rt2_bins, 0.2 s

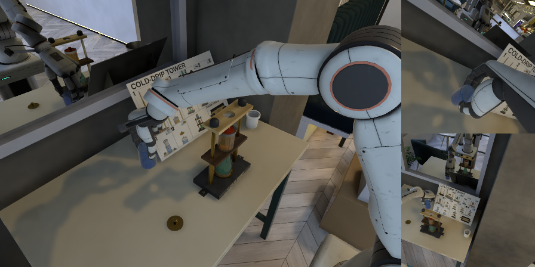R 758 27 107, 0 0 -100, 97 -26 0, 52, tips 22 30 177, 34 103 178, 9 104 178, -14 58 83, -30 58 75. Base. Camera 221 393 689, 49 -60 -64, -76 -65 2

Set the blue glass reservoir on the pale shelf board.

0 118 119 154 128 128 128 186 128 128 128 128 128 128 128 128 128 128 129 127 128 128 127 128 128 128
